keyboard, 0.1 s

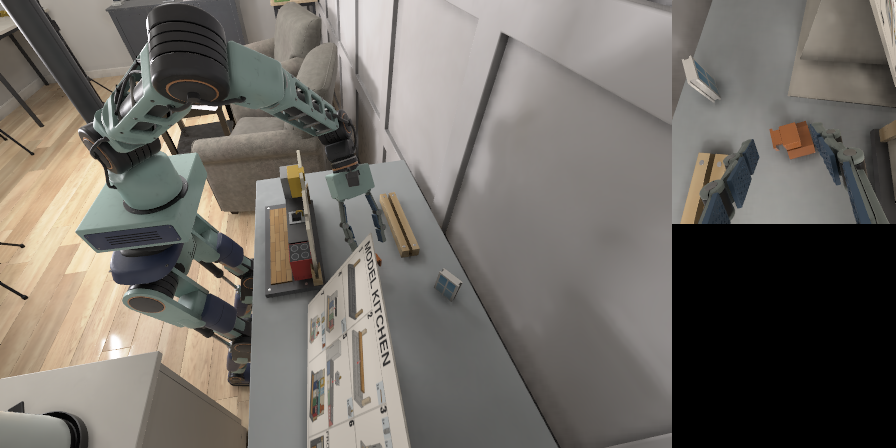R 47 587 486, 26 82 -51, -89 0 -45, 64. Base. Camera 698, -4 73 68, 100 5 0

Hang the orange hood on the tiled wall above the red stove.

> f2 s1
